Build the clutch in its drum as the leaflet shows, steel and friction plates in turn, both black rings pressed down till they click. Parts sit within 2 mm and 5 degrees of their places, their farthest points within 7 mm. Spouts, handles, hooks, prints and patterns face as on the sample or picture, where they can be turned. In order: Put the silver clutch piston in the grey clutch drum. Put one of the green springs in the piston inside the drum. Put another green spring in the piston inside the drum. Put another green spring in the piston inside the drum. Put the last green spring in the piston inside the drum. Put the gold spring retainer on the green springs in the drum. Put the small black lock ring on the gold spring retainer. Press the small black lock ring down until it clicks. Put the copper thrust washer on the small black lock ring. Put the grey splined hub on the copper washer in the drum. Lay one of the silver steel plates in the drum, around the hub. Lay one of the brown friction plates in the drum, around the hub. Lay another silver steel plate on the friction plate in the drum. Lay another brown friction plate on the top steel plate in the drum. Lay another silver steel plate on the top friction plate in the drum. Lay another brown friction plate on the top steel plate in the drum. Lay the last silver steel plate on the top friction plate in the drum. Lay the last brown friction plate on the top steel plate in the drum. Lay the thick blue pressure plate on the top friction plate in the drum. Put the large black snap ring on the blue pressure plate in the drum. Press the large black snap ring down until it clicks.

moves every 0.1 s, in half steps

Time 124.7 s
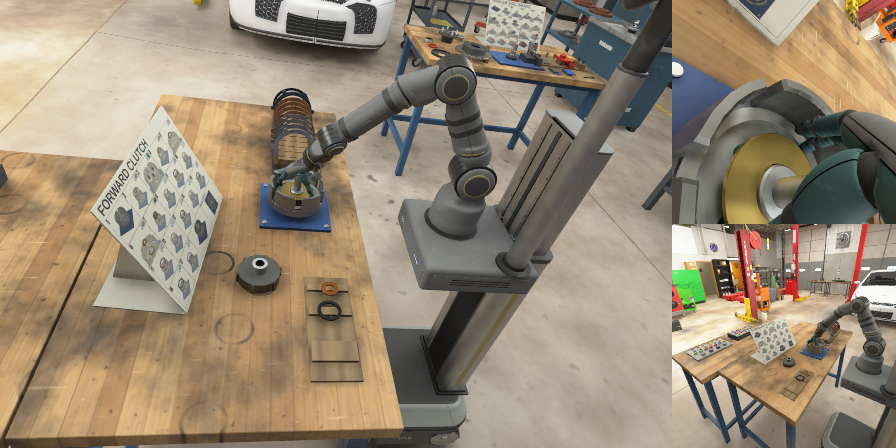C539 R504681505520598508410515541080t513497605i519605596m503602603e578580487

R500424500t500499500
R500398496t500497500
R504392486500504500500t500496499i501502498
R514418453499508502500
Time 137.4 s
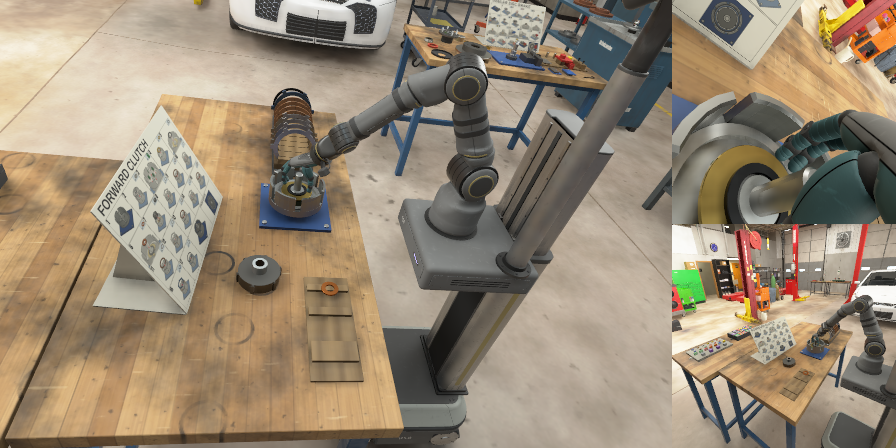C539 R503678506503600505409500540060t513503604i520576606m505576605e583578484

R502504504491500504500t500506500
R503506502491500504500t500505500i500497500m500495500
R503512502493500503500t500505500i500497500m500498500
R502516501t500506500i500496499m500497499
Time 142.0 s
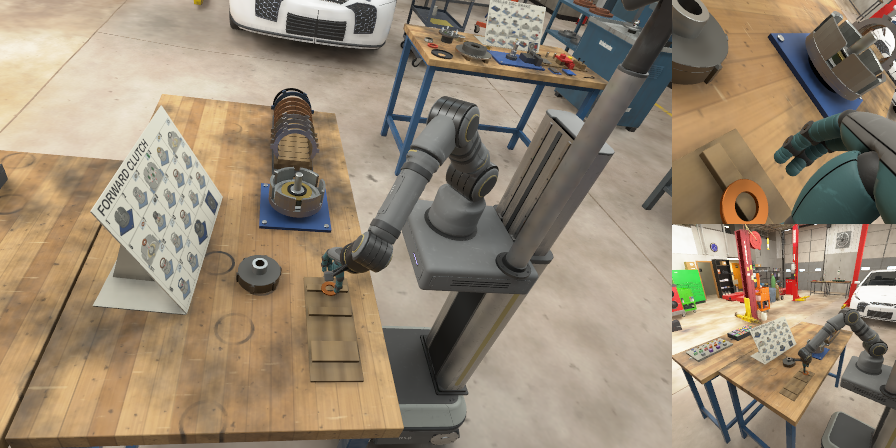C539 R530687429500600500465500594054t513506604i520573605m505573605e575591457

hold
hold
R499508502
R498516503
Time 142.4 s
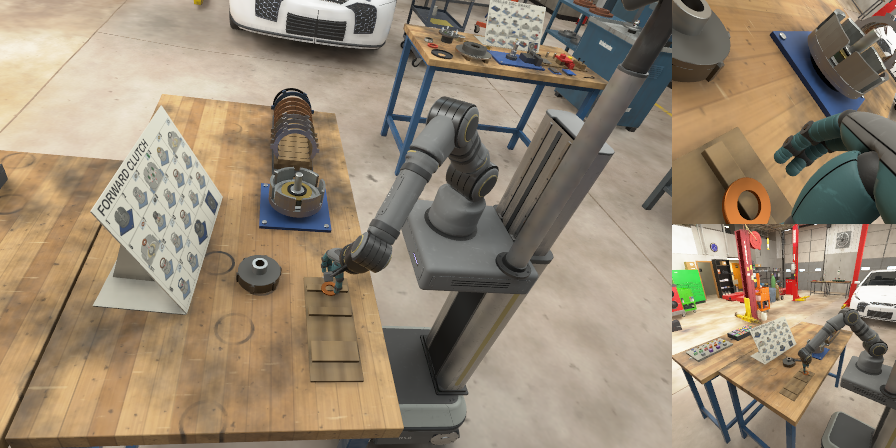C539 R530687429500600500465500594054t513506604i520573605m505573605e575591457

R498528503
R498532503
R499532502
R499524502
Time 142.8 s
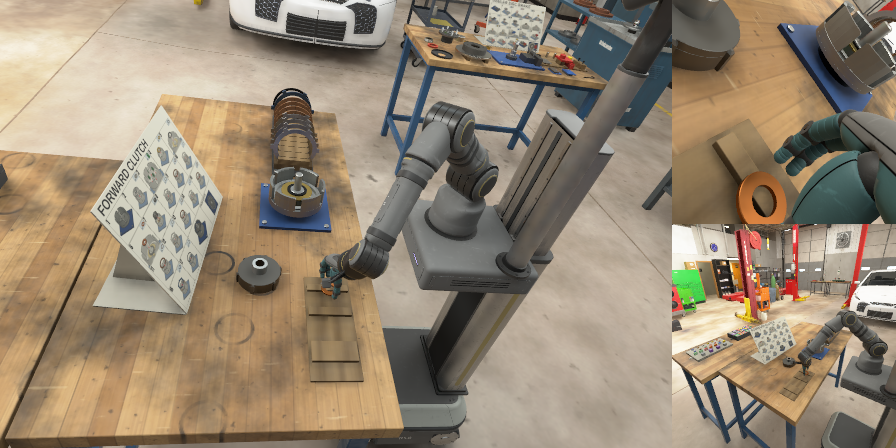C539 R530693429500600500465500594054t513506604i520573605m505573605e573594455

R499514502
hold
hold
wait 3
Rt501509500i498496500m498496500
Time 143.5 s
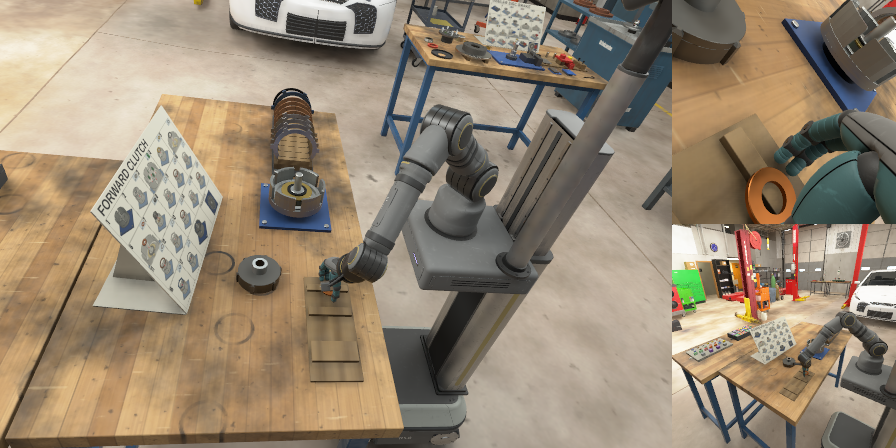C539 R529695429500600500465500594054t513506604i520573605m505573605e573595454

hold
Rt501508500i499496500m498496500
Rt501506500i500496500m500496500
Rm500496500
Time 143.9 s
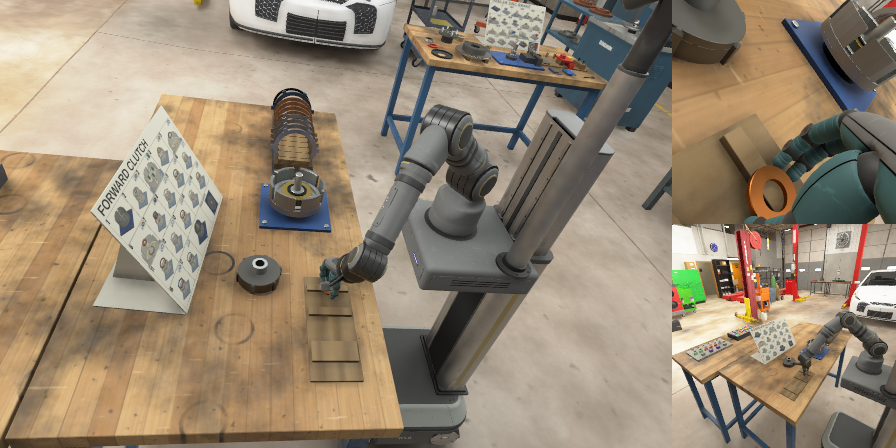C539 R529695429500600500465500594039t514515604i518568605m503568605e573595454

Ri500497500m500496500
Rt500503500i500497500m500496500
Rt500505500
Rt500507500i499497501m500497501
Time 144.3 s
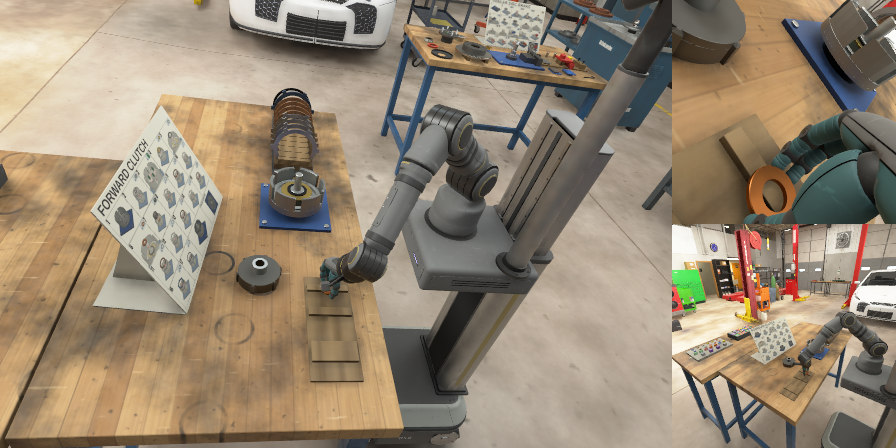C539 R529694429500600500465500594037t514516605i518566605m503566606e573595454

Rt500508500m500497501
Rt500508499
hold
Rt499506499m500496499
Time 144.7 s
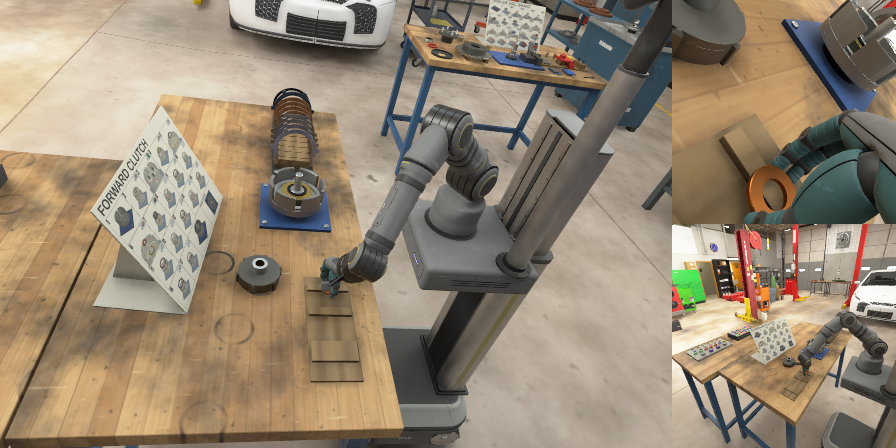C539 R529694429500600500465500594036t514517605i518566606m503566607e573595454

hold
R499490502
R498478503
R499452506
R495430513500498500500
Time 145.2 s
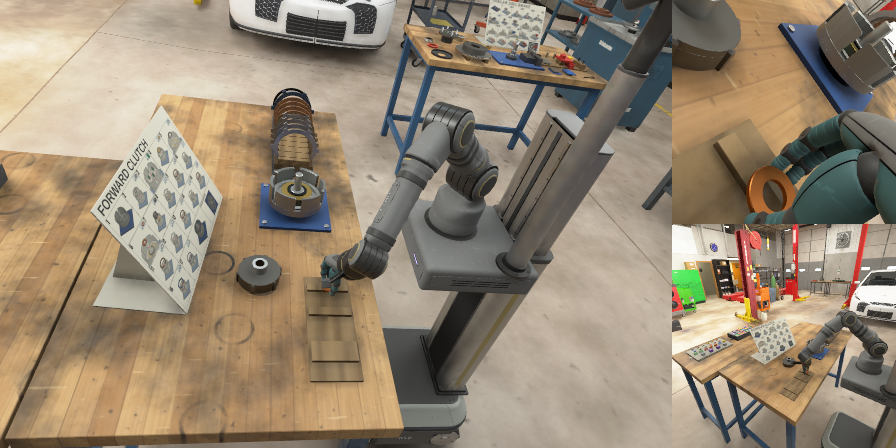C539 R529691430500600500465500594036t514517605i518566606m503566607e574593456

R485422540500492500500
R474428571500486500500
R466444596500482500500
R462458608500480500500
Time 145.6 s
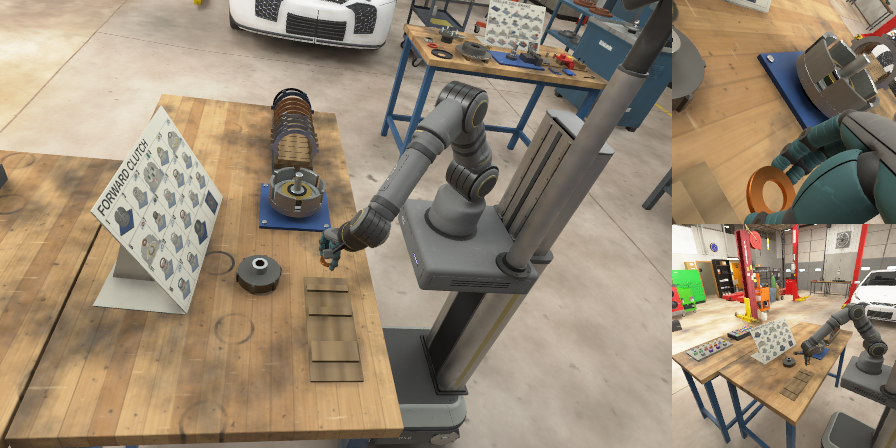C539 R526678440500600500459500591036t514517605i518566606m503566607e580584465

R460466611500478500500
R459468613500478500500
R459468613500478500500
R459468613500480500500
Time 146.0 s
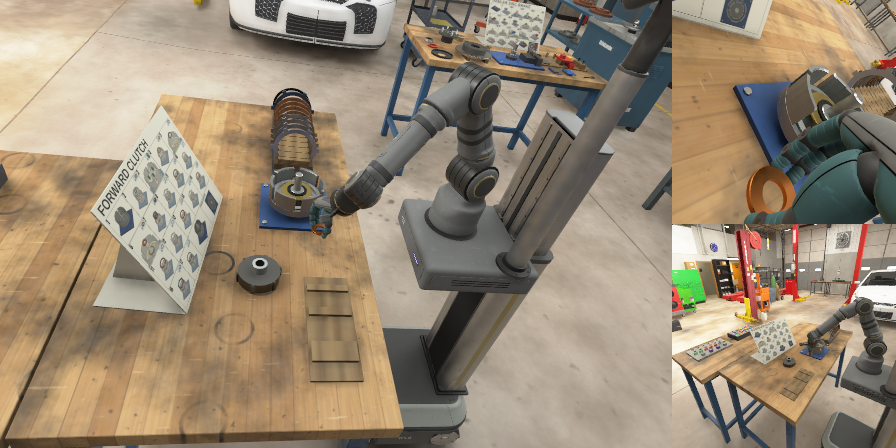C539 R519673459501600499447501585036t514517605i518566606m503566607e586578474

R459468613500478500500
R459468613502478501500
R459468613502478501500
R459468613500478500500
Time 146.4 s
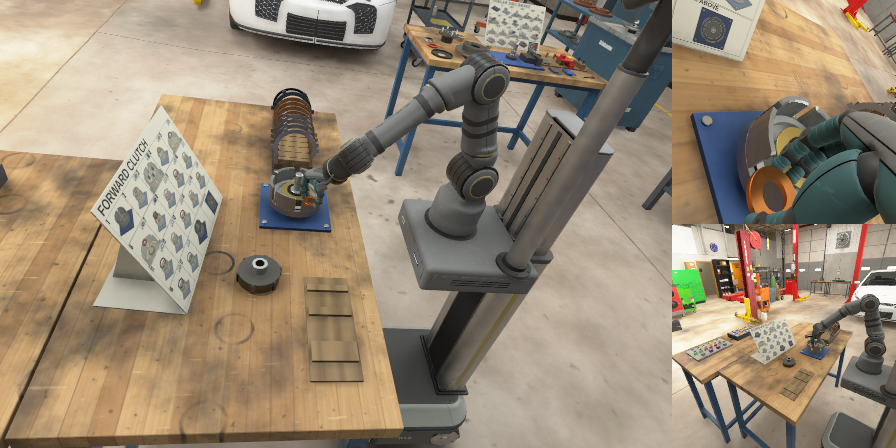C539 R512667479501600500436501577036t514517605i518566606m503566607e592575481

R459468613500478500500
R460470611500478500500
R463484601502480501500
R468498588502484501500
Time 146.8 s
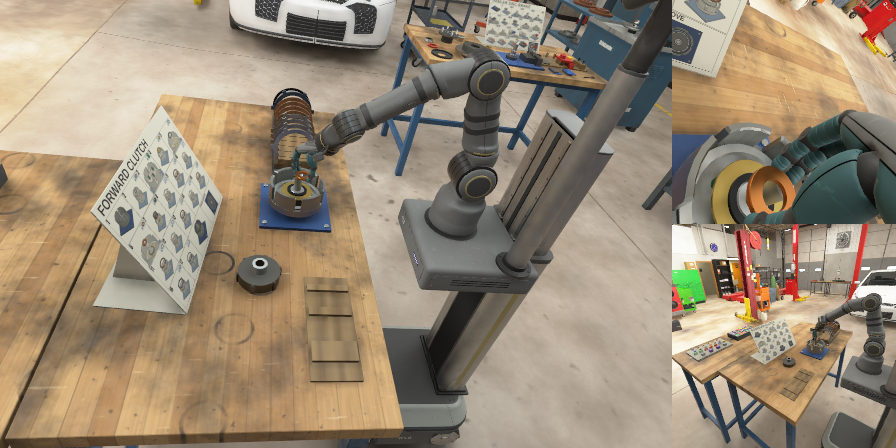C539 R505662499501600500426501567036t514517605i518566606m503566607e593574486

R480516558500490500500
R490522529
R498520508
hold
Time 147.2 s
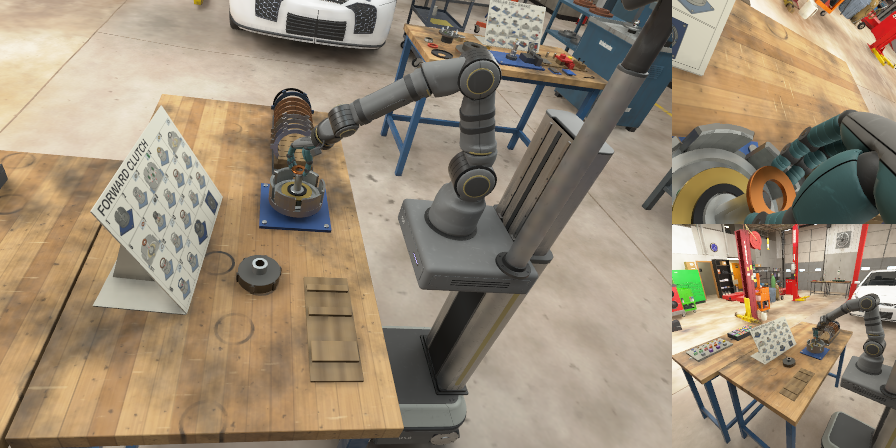C539 R503665507501600500423501564036t514517605i518566606m503566607e590575487

hold
hold
R500504500502500504500
R501508498503500507500
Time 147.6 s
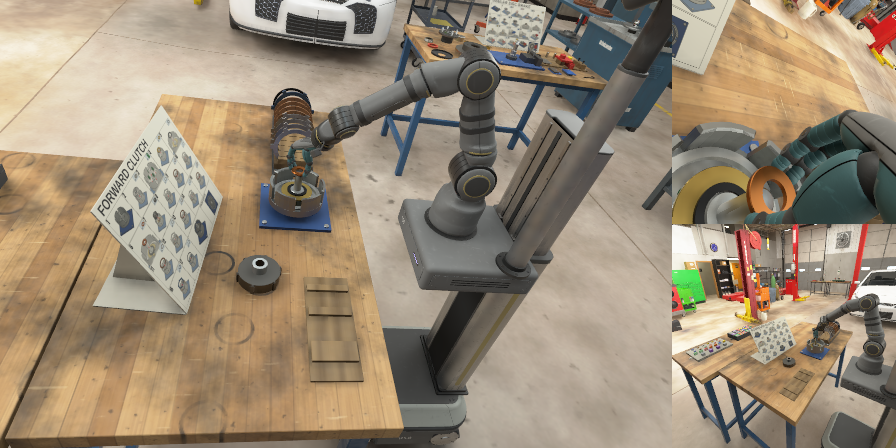C539 R503666507500600500423500564036t514517605i518566606m503566607e590575487

R501516498
R501520498
R500528500
R499534502
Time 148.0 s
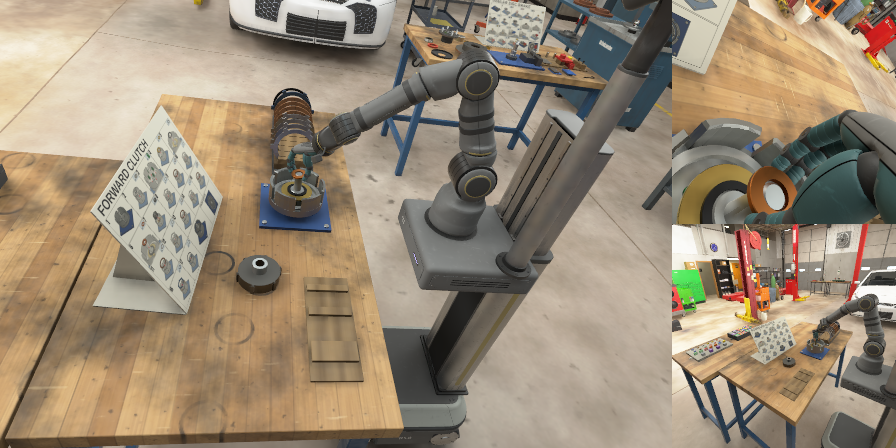C539 R503669506498600501423498564036t514517605i518565606m503566607e588576487

R499544502t499501499
R499548502t499502499
R500542500
R500532500t499504499e478508501
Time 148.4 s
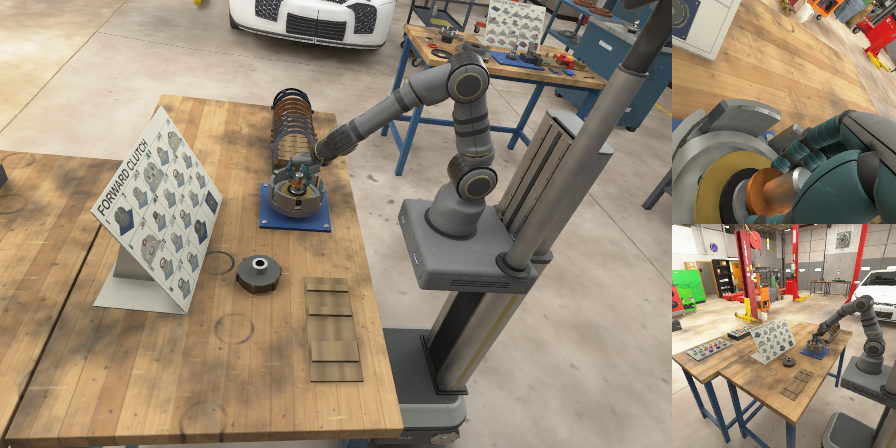C539 R503677506498600501423498564036t513515604i518565606m503565606e583578485

Rt499506499
Rt499508499
hold
hold
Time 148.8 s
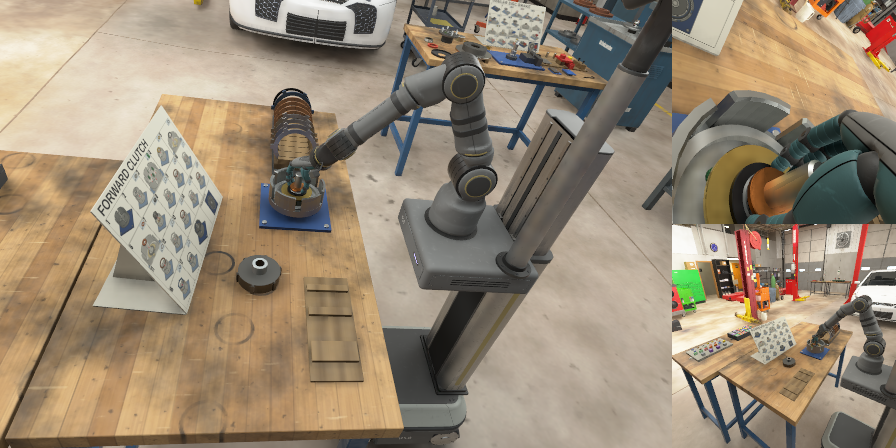C539 R503679506498600501423498564036t513516604i518565606m503565607e582578486

Rt499501500i500499500m500498500
Rt500499500i500499500m500499500
Rt500499500i500501500m500501500
R499498502t500498500i500502500m500502500
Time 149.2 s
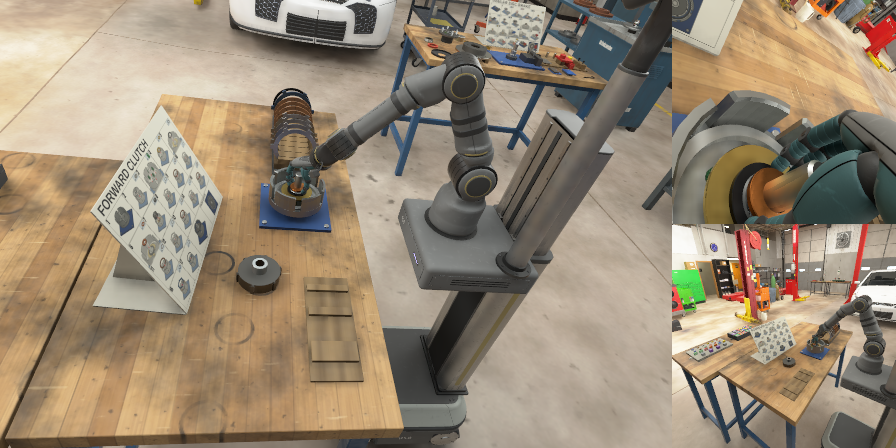C539 R503679506498600501423498564038t513515605i518565606m503566607e582578486

R499490502t500498500i500503500m500503500
R499478502t500497500i500503500m500503500
R500458500t500492500i501507499m501507499
R498438499500498500500m502505499
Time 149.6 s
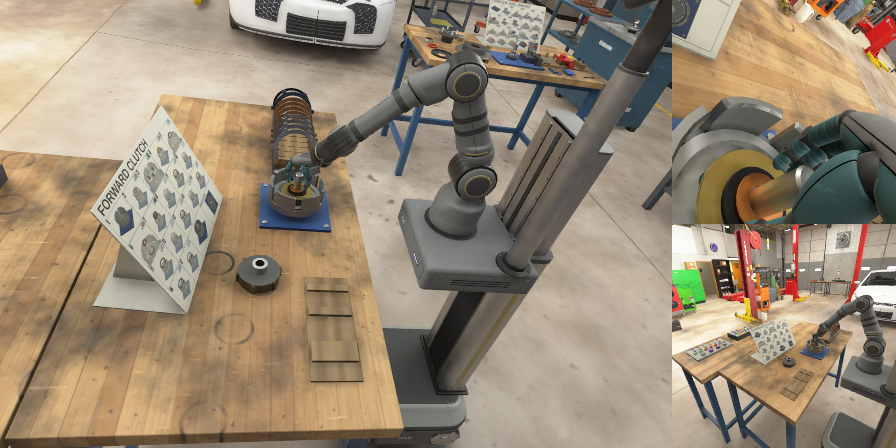C539 R503676506498600501423498564045t513511605i518569606m503570607e584577487

R498416492500496500500i502504499
R494406478500492500500
R489432444499482497500i501500500m501500499
R480470412499472497500
